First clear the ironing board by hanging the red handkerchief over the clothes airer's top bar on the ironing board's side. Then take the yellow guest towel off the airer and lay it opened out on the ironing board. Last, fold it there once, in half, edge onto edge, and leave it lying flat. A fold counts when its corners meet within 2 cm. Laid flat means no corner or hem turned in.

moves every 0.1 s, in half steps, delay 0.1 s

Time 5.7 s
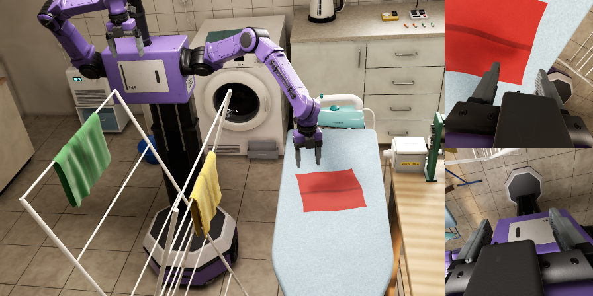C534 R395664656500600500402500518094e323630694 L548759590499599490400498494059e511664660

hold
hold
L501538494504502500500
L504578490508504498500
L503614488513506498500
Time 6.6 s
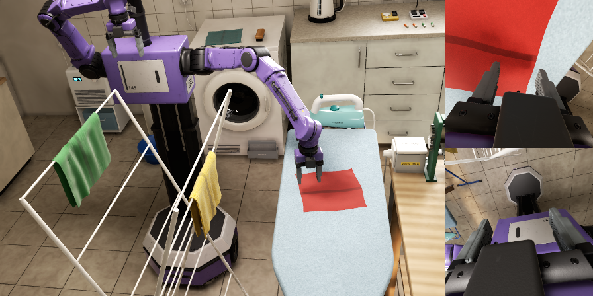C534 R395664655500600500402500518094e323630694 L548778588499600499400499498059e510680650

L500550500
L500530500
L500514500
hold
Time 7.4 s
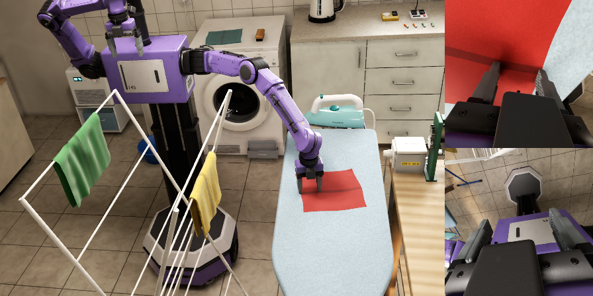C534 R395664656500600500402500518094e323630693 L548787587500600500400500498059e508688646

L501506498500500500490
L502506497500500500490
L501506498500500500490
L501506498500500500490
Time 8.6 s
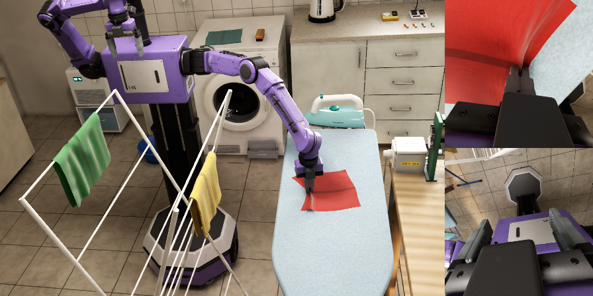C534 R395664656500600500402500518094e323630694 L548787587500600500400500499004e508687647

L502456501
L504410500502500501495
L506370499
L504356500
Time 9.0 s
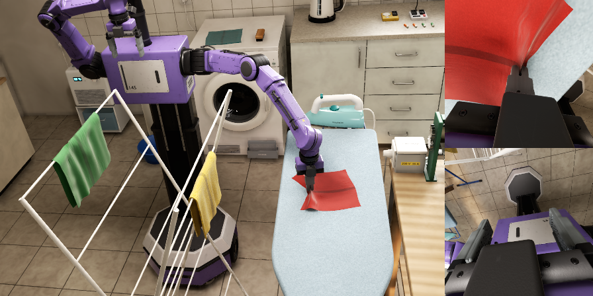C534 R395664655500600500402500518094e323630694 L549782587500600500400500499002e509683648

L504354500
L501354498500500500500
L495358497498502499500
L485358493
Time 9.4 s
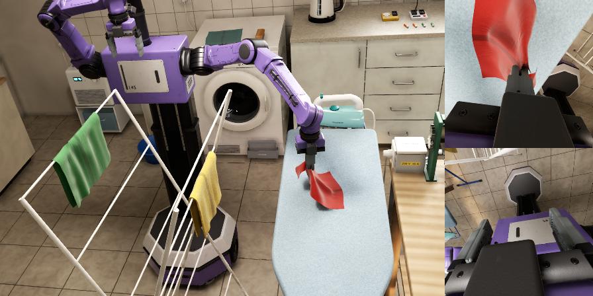C534 R395664656500600500402500518094e323630694 L549758587500600500400500499002e509670653

L473360490496504500500
L461360488494506501500
L447364484492510502500
L436372482490510501500
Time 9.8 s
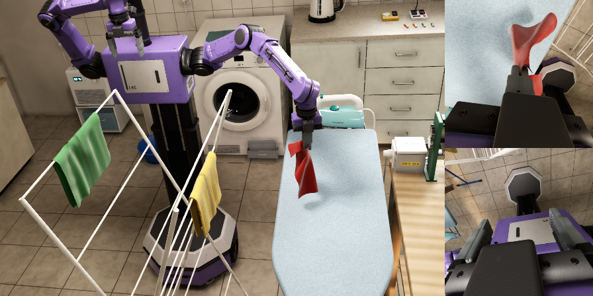C534 R395664656500600500402500518094e323630694 L546734585500600497400500501002e506659658

L428376479487512502500
L424380479487512502500
L422380478486512503500
L422382478487512502500
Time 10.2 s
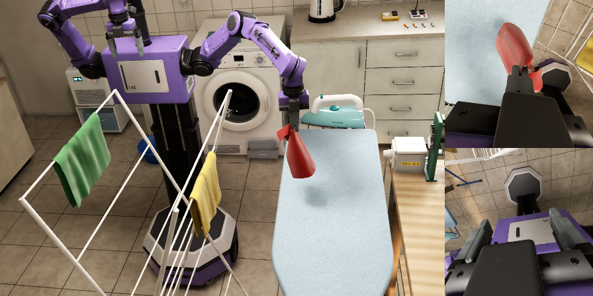C534 R395664656500600500402500518094e323630694 L535713582499599490400500507002e500648663

L421382475486512503500
L421384475487512502500
L421382475486512503500
L420382477487512502500
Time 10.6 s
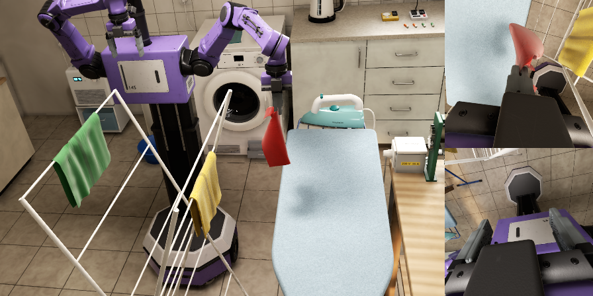C534 R395664656500600500402500518094e323630694 L521693578497598482401499514002e494642667

L420382477486514503500
L424388479487512502500
L447422484490510501500
L472460492
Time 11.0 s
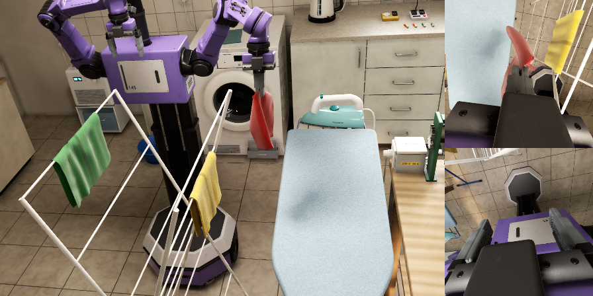C534 R395664656500600500402500518094e323630694 L508673574494597475402500521002e488638667

hold
hold
hold
hold
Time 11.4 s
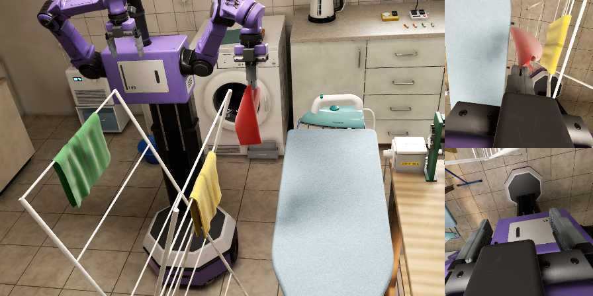C534 R395664656500600500402500518094e323630694 L505668573494596473403500524002e487637666

hold
hold
hold
hold
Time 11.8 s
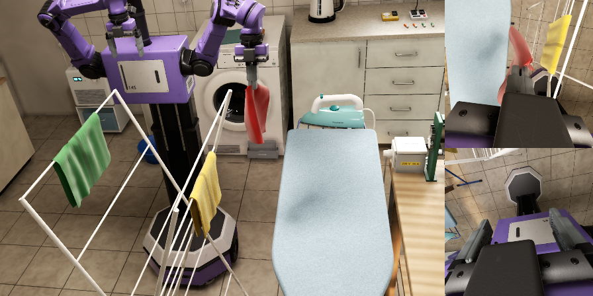C534 R395664656500600500402500518094e323630694 L505668573494596473403500524002e487637666

hold
hold
hold
hold
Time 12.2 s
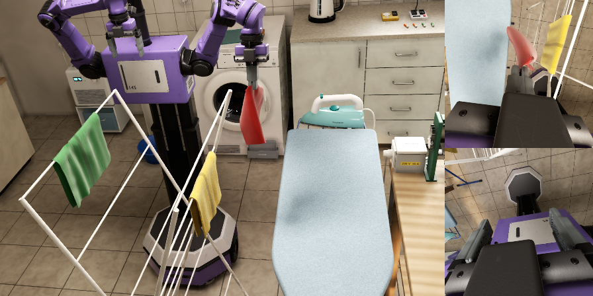C534 R395664656500600500402500518094e323630694 L505668573494596473403500524002e487637666

hold
L500498500
hold
hold
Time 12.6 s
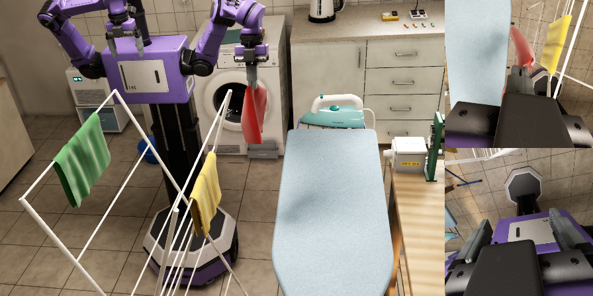C534 R395664656500600500402500518094e323630694 L505668573494596473403500524002e487637666

hold
hold
hold
hold
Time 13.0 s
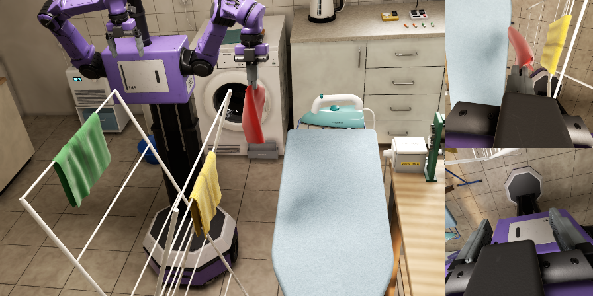C534 R395664656500600500402500518094e323630694 L505668573494596473403500524002e487637666

hold
hold
hold
hold
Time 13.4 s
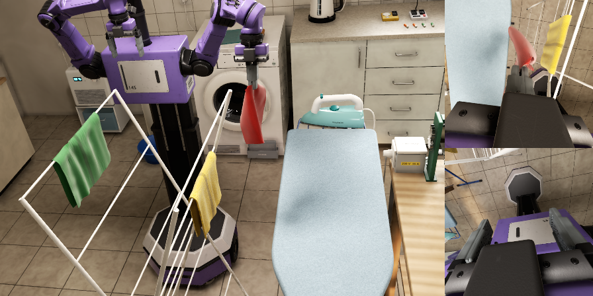C534 R395664656500600500402500518094e323630694 L505668573494596473403500524002e487637666

hold
hold
hold
hold
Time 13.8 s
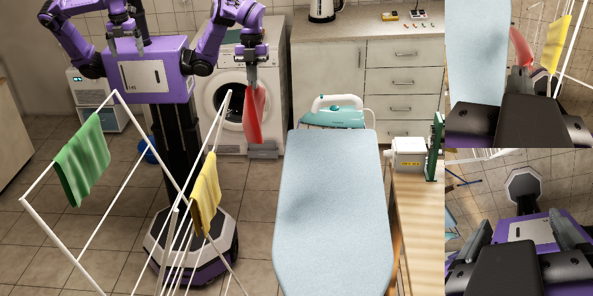C534 R395664656500600500402500518094e323630694 L505668573494596473403500524002e487637666

hold
hold
hold
hold
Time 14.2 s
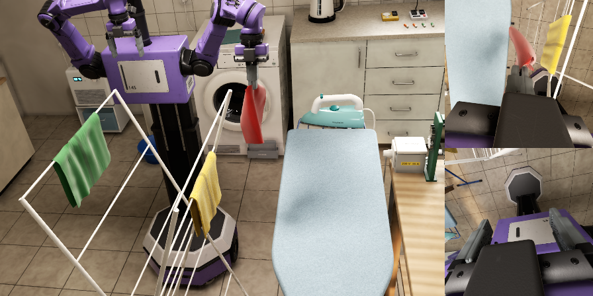C534 R395664656500600500402500518094e323630694 L505668573494596473403500524002e487637666

hold
hold
hold
hold
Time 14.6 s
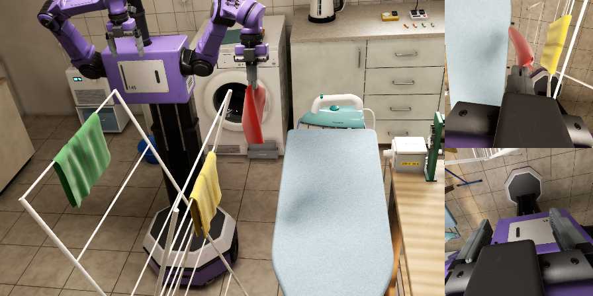C534 R395664656500600500402500518094e323630694 L505668573494596473403500524002e487637666

hold
hold
hold
hold
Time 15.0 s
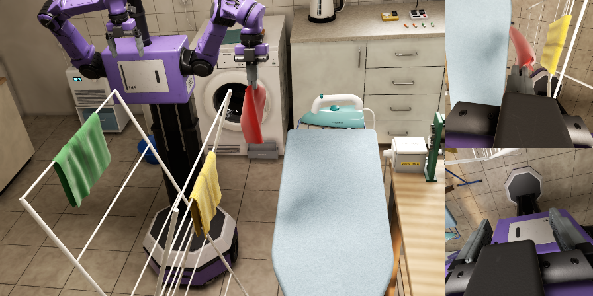C534 R395664656500600500402500518094e323630694 L505668573494596473403500524002e487637666

hold
hold
hold
hold
hold
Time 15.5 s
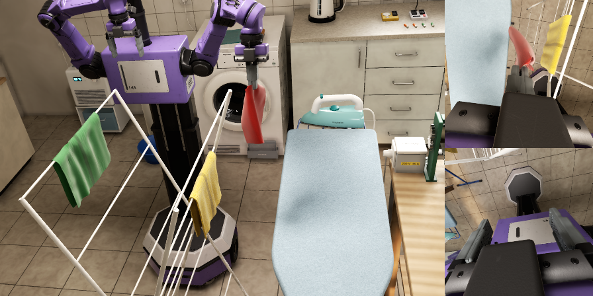C534 R395664656500600500402500518094e323630694 L505668573494596473403500524002e487637666

hold
L460506508e495486520
L420510516
L385514523
L374514526
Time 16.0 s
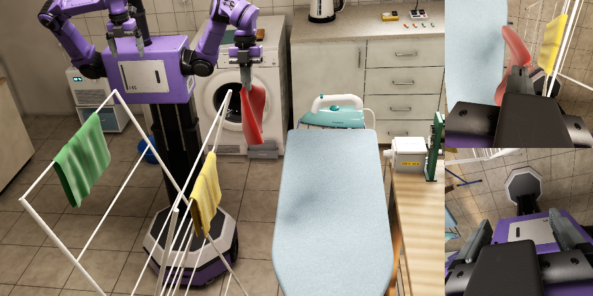C534 R395664655500600500402500518094e323630694 L498670574494596473403500523002e486636669

L378518523e416460533
L389524521e388460525
L402530517e377468520
L412534516e392480518
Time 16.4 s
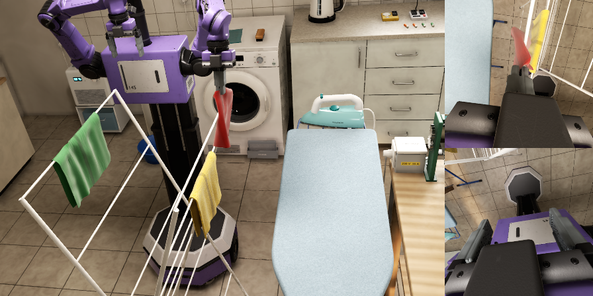C534 R395664656500600500402500518094e323630694 L478673578494596473403501524002e474629675

L420540516e409490514
L429544515e424494512
L452552510e448498508
L472558507
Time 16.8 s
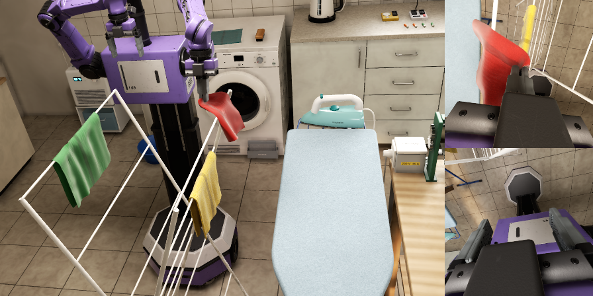C534 R395664656500600500402500518094e323630694 L464680581494596473403501523002e457626678

L492562502
L500560500
L503542499
hold
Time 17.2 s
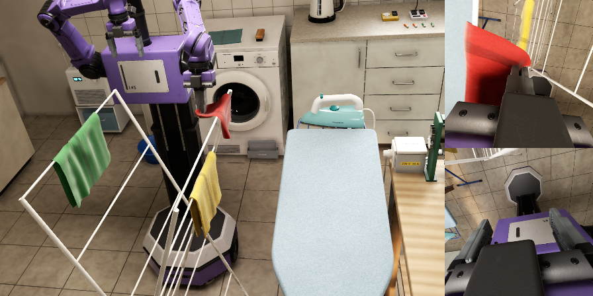C534 R395664656500600500402500518094e323630694 L462690581494596473403500524002e453626678

hold
hold
hold
hold
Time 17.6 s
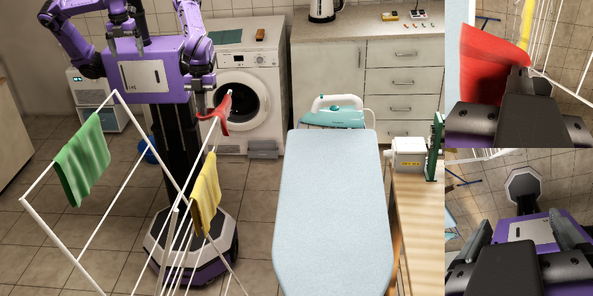C534 R395664656500600500402500518094e323630694 L462691581494596473403500524002e453626678

hold
hold
hold
hold
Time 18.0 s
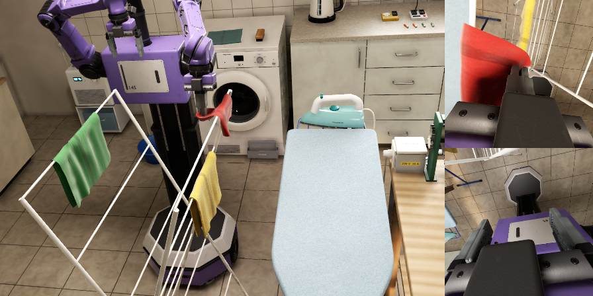C534 R395664656500600500402500518094e323630694 L462691581494596473403500524002e453626678

hold
hold
hold
hold
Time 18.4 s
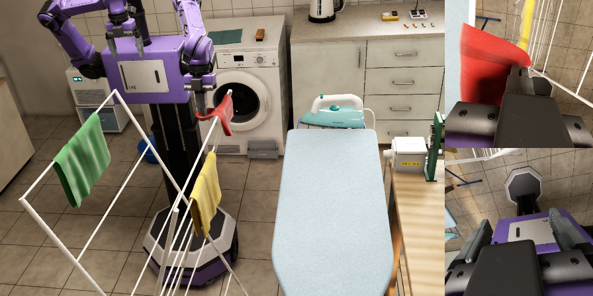C534 R395664656500600500402500518094e323630694 L462691581494596473403500524002e453626678

hold
hold
hold
hold
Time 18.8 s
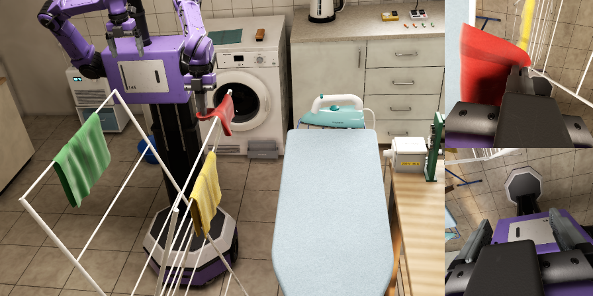C534 R395664656500600500402500518094e323630694 L462691581494596473403500524002e453626678

hold
hold
hold
hold
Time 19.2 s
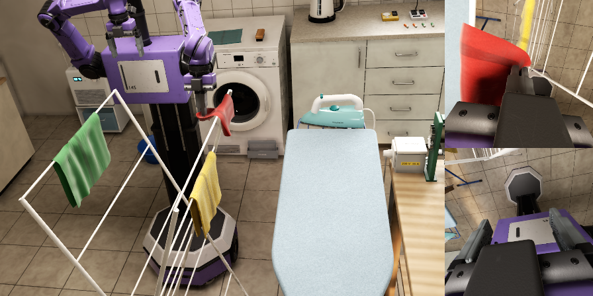C534 R395664656500600500402500518094e323630694 L462691581494596473403500524002e453626678

hold
hold
hold
hold
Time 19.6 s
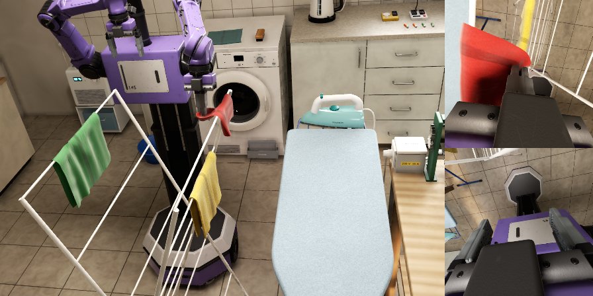C534 R395664656500600500402500518094e323630694 L462691581494596473403500524002e453626678

hold
hold
hold
hold
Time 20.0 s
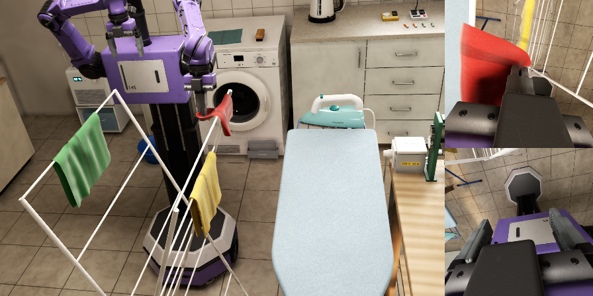C534 R395664656500600500402500518094e323630694 L462691581494596473403500524002e453626678

hold
hold
L504504500
L507510500
L510514499
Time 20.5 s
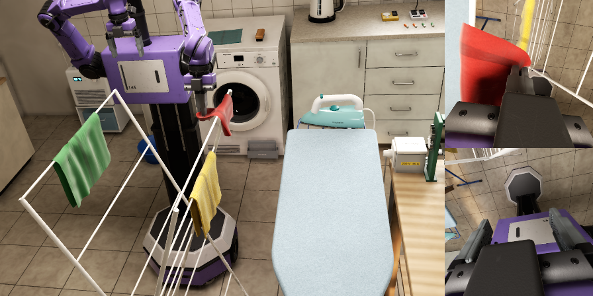C534 R395664656500600500402500518094e323630694 L462691581494596473403500524002e453626678

L511514497500500500528
L508510498
hold
hold
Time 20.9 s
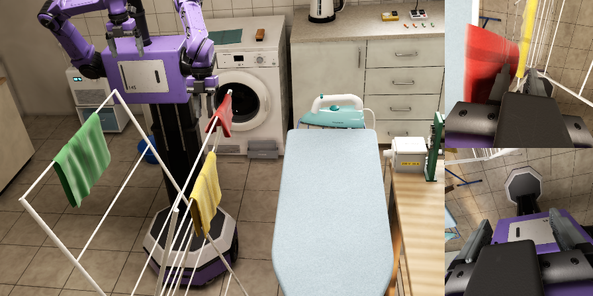C534 R395664656500600500402500518094e323630694 L464693581494596473403500524030e454626677

L499496502
L496480507
L493462512e484496514
L491446515e466498517
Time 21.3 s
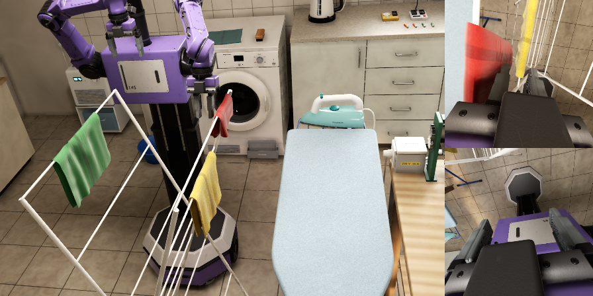C534 R395664656500600500402500518094e323630694 L464693581494596473403500524030e454626677

L490440517e453500516
L490434517e455504512
L492428514e465504507
L496422510e481502505
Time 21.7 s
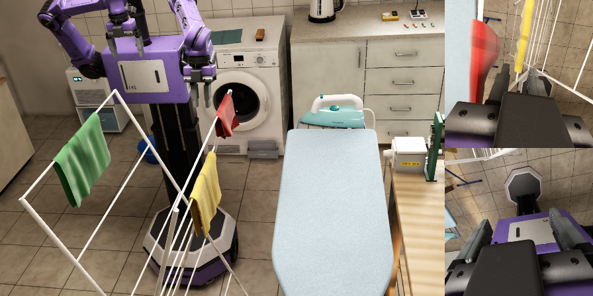C534 R395664656500600500402500518094e323630694 L462683584494596473403500524030e448626680

L500422507e494500499
L502444504
hold
hold
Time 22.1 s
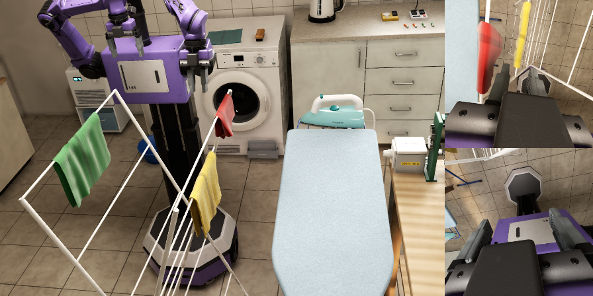C534 R395664656500600500402500518094e323630694 L462671585494596473403500524030e445626681

hold
hold
L500500500
hold
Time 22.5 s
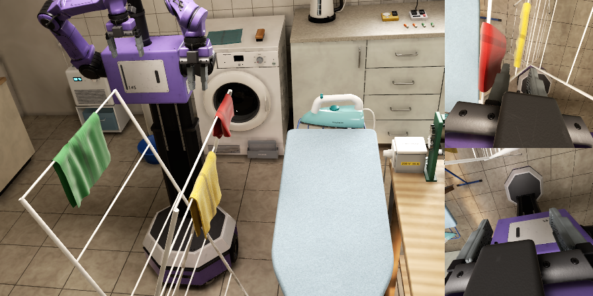C534 R395664656500600500402500518094e323630694 L462670585494596473403500524030e446626681

hold
hold
hold
hold
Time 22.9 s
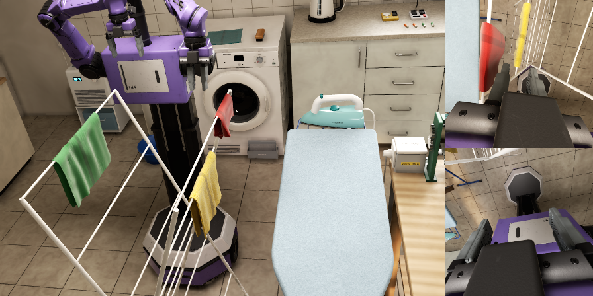C534 R395664656500600500402500518094e323630694 L462670585494596473403500524030e446626681

hold
hold
hold
hold
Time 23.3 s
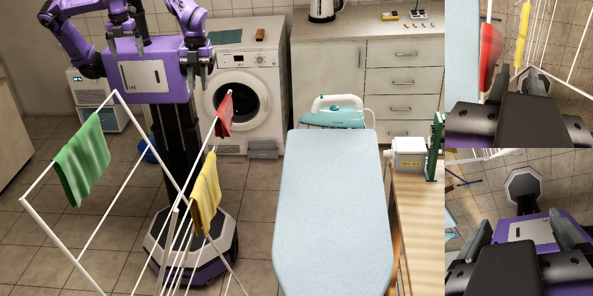C534 R395664656500600500402500518094e323630694 L462670585494596473403500524030e446626681

hold
hold
hold
hold
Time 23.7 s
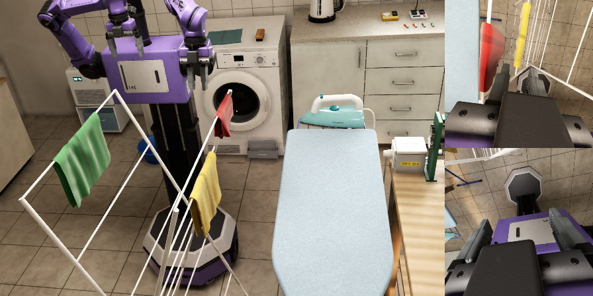C534 R395664656500600500402500518094e323630694 L462670585494596473403500524030e446626681

L545498492500500500504
L590496483500500500507
L631496475
L642498472500500500504
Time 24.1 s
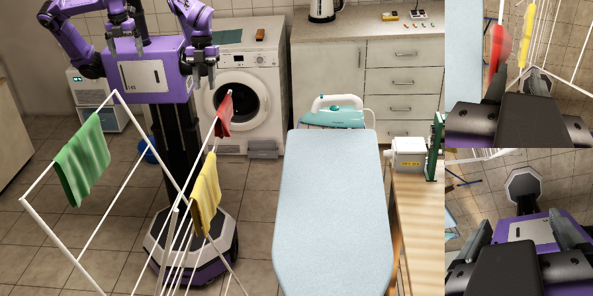C534 R394664656500600500402500518094e323630694 L470669583494596473403500524037e449626679

L643498473e578518449
L641498474500500500504e579524448
L635500475e581532444
L631510475500500500505
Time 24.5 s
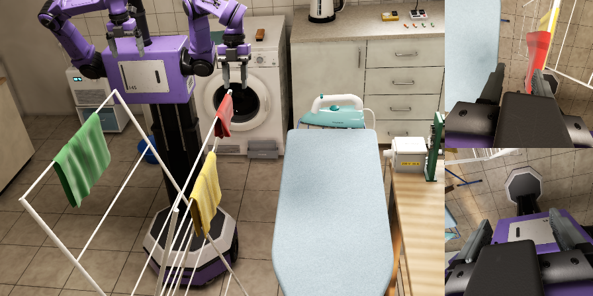C534 R395664656500600500402500518094e323630694 L494669579493596474403500524045e463629671

L614544479
L593572482
L556568490
L524538496
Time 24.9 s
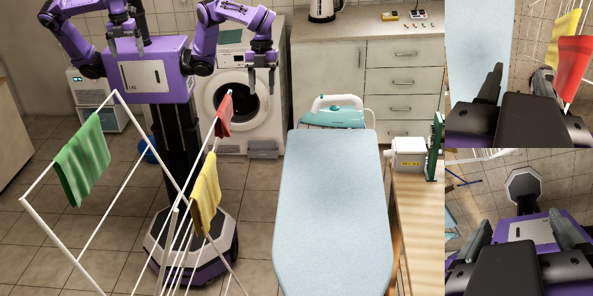C534 R395664656500600500402500518094e323630694 L513677575493596474403499524050e475635663

hold
L496498502
hold
hold
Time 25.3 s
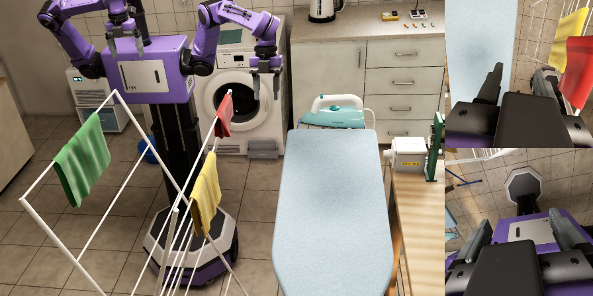C534 R395664656500600500402500518094e323630694 L514679575493596474403500524050e477636662

R503508499e500508500 L501510498e496508500
R503522499e500524500 L501524498e496522500
R499542502e498540499 L498542499e496538500
R497558501e497550498 L497556501e497548501
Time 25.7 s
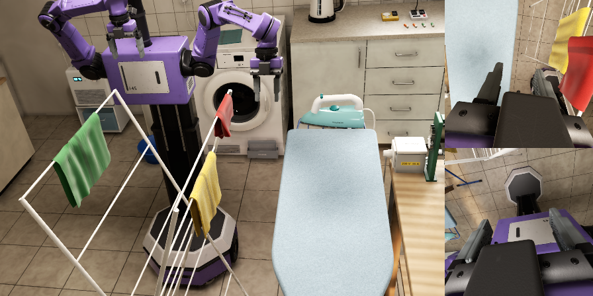C534 R395666656500600500402500518094e323631693 L515682575493596473403500524050e476637662

R497564501e497554498 L497562501e496550502
R500560500e498554499 L500560500e498550503
R500554500e500552500 L502554501e499550502
R500548500e500552500 L502548501e499550502
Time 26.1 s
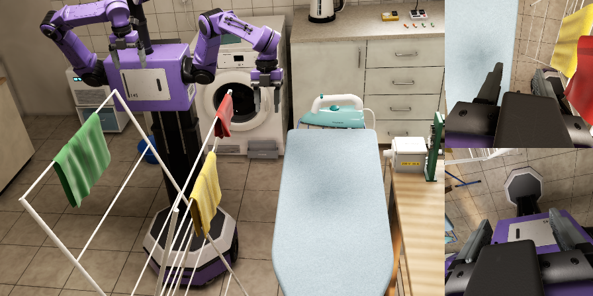C534 R395677656500600500402500518094e322640693 L515692575493596474403500524050e476645662

R500550500e500552500 L499548502e499550502
R500548500e502552501 L497548501e499552502
R500550500e502552501 L498550499e500552500
R500546500e502552501 L500546500e500552500
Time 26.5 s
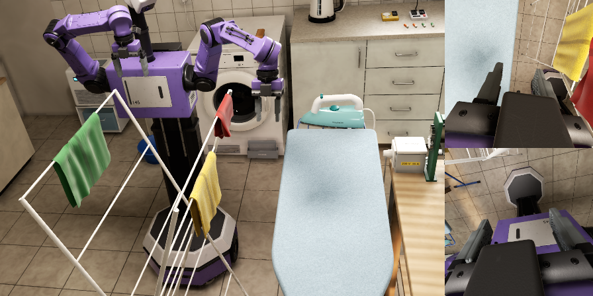C534 R395685656500600500402500518094e322648693 L515700575493596473403500524050e476653662

R500534500e503546502 L500534500e502548501
hold
hold
hold
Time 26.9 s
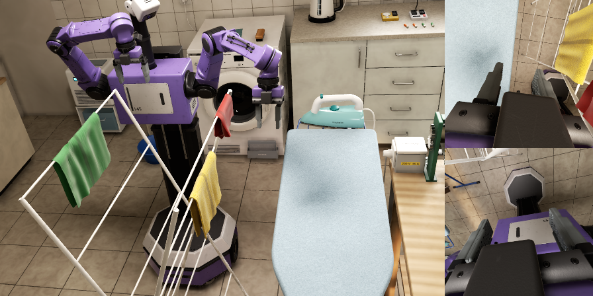C534 R395690656500600500402500518094e323656693 L515706575493596474403500524050e476662662

hold
hold
hold
L493536493503496525500
L485570486506490551500
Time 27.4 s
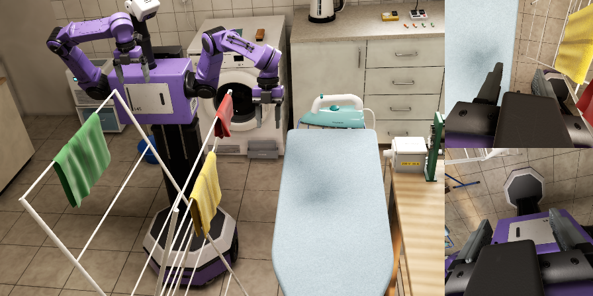C534 R395690656500600500402500518094e323656693 L515706575493596473403500524050e476662662

L472598480511486573500
L466602479513482578500
L456594480514480579500
L448584482516478578500
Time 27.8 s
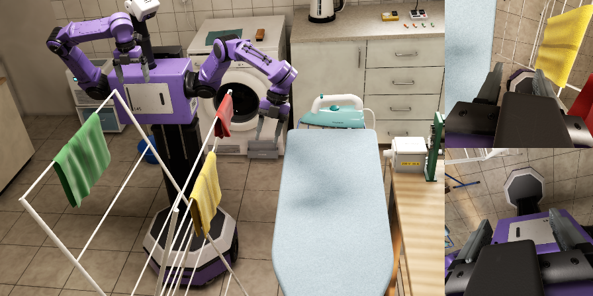C534 R395690656500600500402500518094e323656693 L511719572463590477407467517050e488670658

L442572480516478578500
R496500502 L439562477513476578500
L440550472508476578500e548564490
L437540468506476579500e543560496
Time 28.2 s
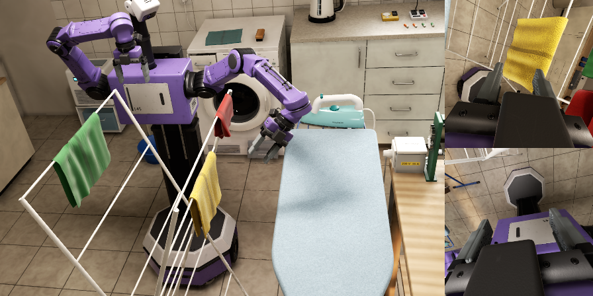C534 R395690656500600500402500518094e323656693 L501732569430568477430428501050e500682654

L435526465501476578500e539556498
L430516464498474579500e537554501
L430506461494472578500e534548507
L432502462492470577500e531546507
